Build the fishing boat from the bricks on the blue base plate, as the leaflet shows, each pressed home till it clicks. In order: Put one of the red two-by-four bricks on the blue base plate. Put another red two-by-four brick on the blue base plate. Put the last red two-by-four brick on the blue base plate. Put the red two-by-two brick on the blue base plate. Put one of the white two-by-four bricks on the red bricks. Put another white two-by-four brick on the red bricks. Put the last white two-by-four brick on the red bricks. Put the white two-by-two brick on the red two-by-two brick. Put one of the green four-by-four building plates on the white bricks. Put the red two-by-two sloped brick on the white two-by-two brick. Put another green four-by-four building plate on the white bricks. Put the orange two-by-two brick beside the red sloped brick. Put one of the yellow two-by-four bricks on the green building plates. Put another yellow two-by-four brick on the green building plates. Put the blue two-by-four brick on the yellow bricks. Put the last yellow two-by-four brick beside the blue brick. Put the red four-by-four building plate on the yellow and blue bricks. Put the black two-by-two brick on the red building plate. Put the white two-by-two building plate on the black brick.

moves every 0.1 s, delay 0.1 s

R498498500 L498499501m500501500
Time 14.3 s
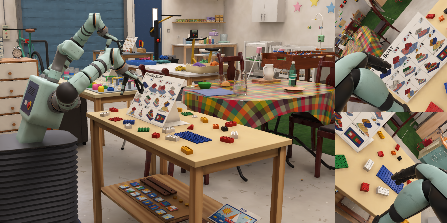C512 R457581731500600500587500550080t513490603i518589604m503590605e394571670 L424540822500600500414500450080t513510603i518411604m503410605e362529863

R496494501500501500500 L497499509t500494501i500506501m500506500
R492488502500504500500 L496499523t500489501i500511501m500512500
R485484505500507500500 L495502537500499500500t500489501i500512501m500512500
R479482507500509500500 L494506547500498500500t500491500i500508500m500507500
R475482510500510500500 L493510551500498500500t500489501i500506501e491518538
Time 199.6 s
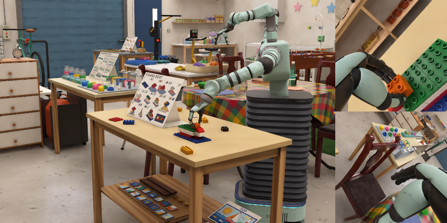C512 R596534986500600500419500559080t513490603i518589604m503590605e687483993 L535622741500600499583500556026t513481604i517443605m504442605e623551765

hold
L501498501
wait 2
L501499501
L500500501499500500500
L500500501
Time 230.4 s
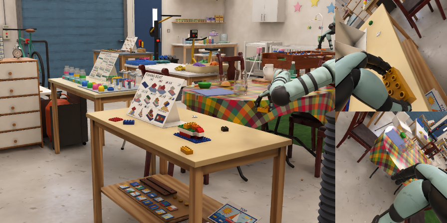C512 R733533853500600500463500593080t513490603i518589604m503590605e813483810 L631611784500600500574500432058t513495604i518424605m503423605e628579697

B488509493
B493506496
L501499501
hold
hold
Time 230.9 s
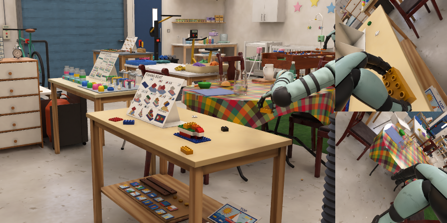C512 R737534846500600500465500594080t513490603i518589604m503590605e816483801 L633611779500600500572500431058t513495604i518424605m503423605e628579692

hold
hold
hold
hold
hold
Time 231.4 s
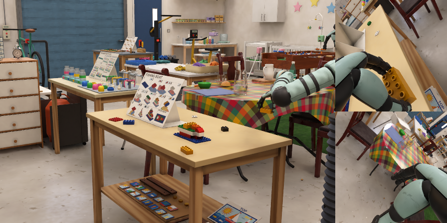C512 R737534846500600500465500594080t513490603i518589604m503590605e816483801 L633612779500600500572500431058t513495604i518424605m503423605e628579692

hold
hold
hold
B500502499
B499506498
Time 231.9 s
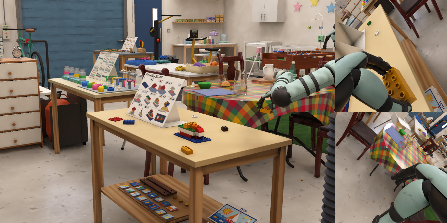C512 R737534846500600500465500594080t513490603i518589604m503590605e816483801 L633612780500600500572500431058t513495604i518424605m503423605e628579692

B499511497
B498515496
B498519495
B498523493
B497527492
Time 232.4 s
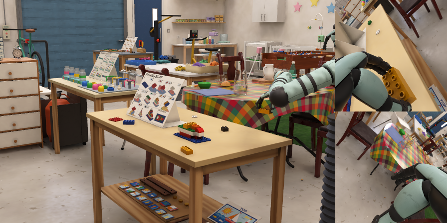C512 R735534842500600500466500594080t513490603i518589604m503590605e813483795 L631612777500600500571500430058t513495604i518424605m503423605e623579688

B496531491
B496535490
B496538489
B496542488
B495545487
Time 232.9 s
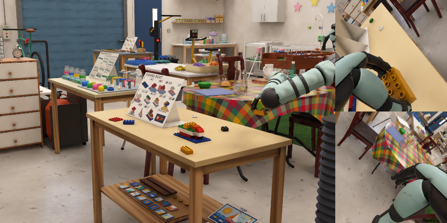C512 R729534830500600500470500595080t513490603i518589604m503590605e804483779 L622612767500600500569500427058t513495604i518424605m503423605e611579679

B495548486
B495551485
B495555484
B494558484
B494560483
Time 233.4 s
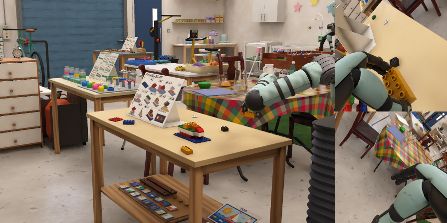C512 R716534808500600500475500597080t513490603i518589604m503590605e790483754 L606612752500600500564500423058t513495604i518424605m503423605e591579666

B494562482
B494564481
B493566481
B493568480
B493570480
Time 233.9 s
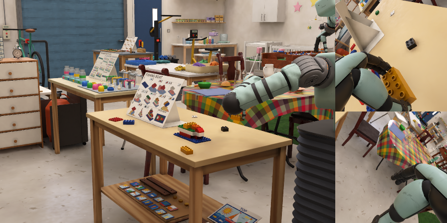C512 R699534783500600500482500598080t513490603i518589604m503590605e769483724 L585612735500600500559500419058t513495604i518424605m503423605e564579650

B493571480
B493572479
B493573479
B493574479
B493573479
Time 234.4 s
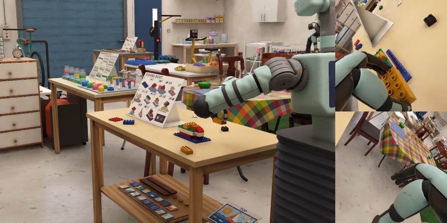C512 R680534759500600500489500599080t513490603i518589604m503590605e743483692 L563612719500600500553500415058t513495604i518424605m503423605e533579634

B493574479
B493574479
B493573478
B493573478
B493572479
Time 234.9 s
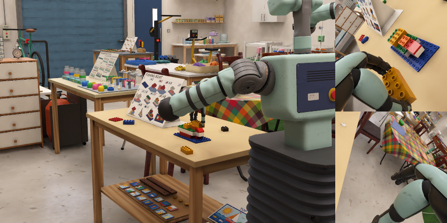C512 R653534730500600500499500600080t513490603i518589604m503590605e713483662 L533612702500600500545500411058t513495604i518424605m503423605e499579621

B493571480
B493570480
B494568481
B494566481
B494564481
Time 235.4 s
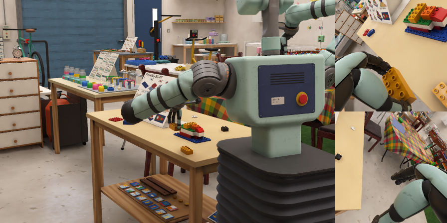C512 R628534708500600500506500600080t513490603i518589604m503590605e683483635 L507612689500600500538500407058t513495604i518424605m503423605e466579611

B494562482
B494559483
B494557484
B494554484
B495551485
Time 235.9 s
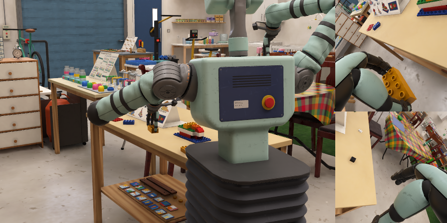C512 R605534690500600500513500599080t513490603i518589604m503590605e655483613 L483612679501600500531500405058t513495604i518424605m503423605e437579605

B495548486
B495545487
B496541488
B497538489
B496534490
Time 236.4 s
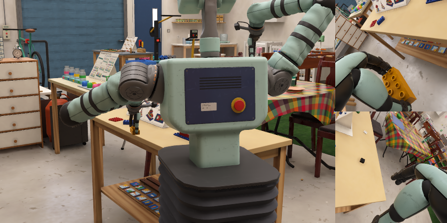C512 R587534677500600500518500598080t513490603i518589604m503590605e633483598 L464612673501600500526500404058t513495604i518424605m503423605e415579601

B496530492
B497526493
B498523493
B498518494
B499514496
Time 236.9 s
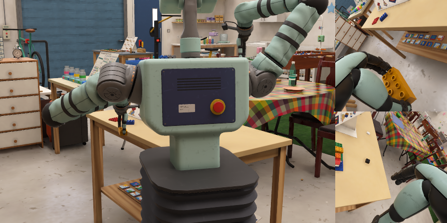C512 R576534670500600500521500598080t513490603i518589604m503590605e618483589 L453612670501600500523500403058t513495604i518424605m503423605e401579599

B499510497
B499506498
hold
hold
hold
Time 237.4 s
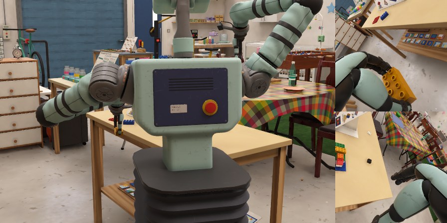C512 R572534668500600500523500597080t513490603i518589604m503590605e614483586 L449612669501600500522500402058t513495604i518424605m503423605e396579599

hold
hold
hold
B500501499
B502503495
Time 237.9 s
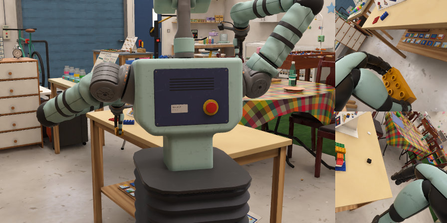C512 R572534668500600500523500597080t513490603i518589604m503590605e614483587 L449612669500600500522500402058t513495604i518424605m503423605e397579599

B506508487
B509513478
B512518470
B516523462
B519527455
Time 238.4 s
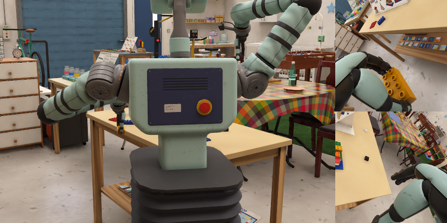C512 R574534667500600500527500596080t513490603i518589604m503590605e609483583 L450612674500600500517500401058t513495604i518424605m503423605e393579609

B522531448
B525534442
B528537436
B530540431
B531542428
